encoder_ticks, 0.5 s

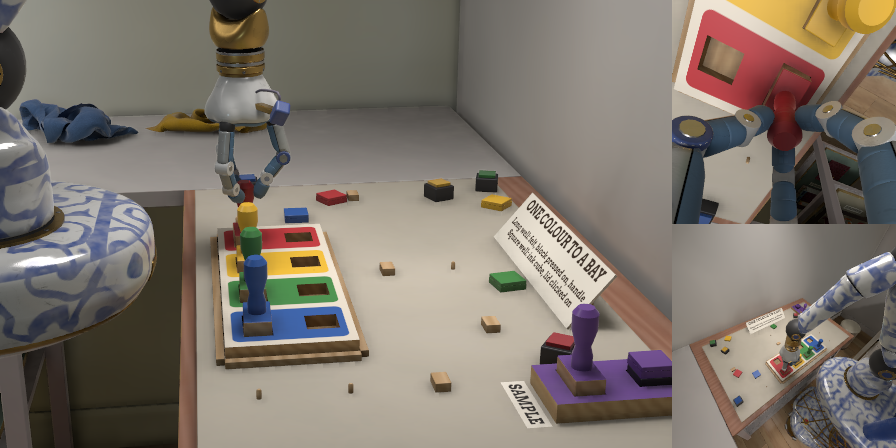R joints -22 20 17 129 -11 32 -131, 339 205 106, 0 0 -100, -100 3 0, 19, tips 0 -17 146, 15 9 146, -16 9 146. Torso joints 530. Base. Camera 296 -1082 507, 12 94 -33, 99 -12 0
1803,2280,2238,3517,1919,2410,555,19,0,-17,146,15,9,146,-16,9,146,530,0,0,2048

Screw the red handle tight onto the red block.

1655,2276,2073,3520,2028,2397,1171,4,0,-8,142,2,2,139,-3,2,139,530,0,0,2048
